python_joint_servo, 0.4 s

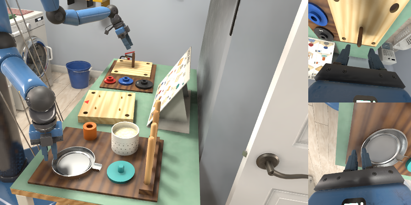R joints 50 -6 90 0 -83 25, 278 -451 52, 0 0 -100, 97 25 0, 17. L joints 32 7 90 21 -75 -43, 531 405 168, 49 -9 -86, 17 98 0, 55. Torso joints 830. Base. Camera 529 -1092 664, 11 85 -51, 99 -8 9
right.servo_j([0.871, -0.112, 1.566, -0.001, -1.455, 0.443])
right.gripper.move(0.017)
left.servo_j([0.553, 0.121, 1.574, 0.358, -1.305, -0.753])
left.gripper.move(0.055)
torso.move(0.830)
base.move(0.000, 0.000, 0.000)

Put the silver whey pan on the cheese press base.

right.servo_j([0.871, -0.083, 1.466, -0.003, -1.386, 0.445])
left.servo_j([0.546, 0.122, 1.574, 0.353, -1.303, -0.746])
